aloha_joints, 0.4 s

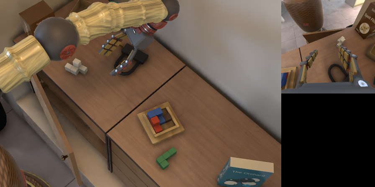R joints -17 53 21 43 12 105 17, 602 234 118, -70 -1 -72, 1 100 -2, 81. Torso joints 33. Base. Camera 356 -519 1305, 22 44 -87, 93 -38 4
[-0.298, 0.926, 0.358, 0.752, 0.207, 1.840, 0.291, 0.62, 0.033, 0.000, 0.000, 0.000]

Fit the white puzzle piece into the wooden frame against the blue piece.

[-0.474, 0.937, 0.363, 0.740, 0.061, 1.798, 0.053, 0.62, 0.033, 0.000, 0.000, 0.000]
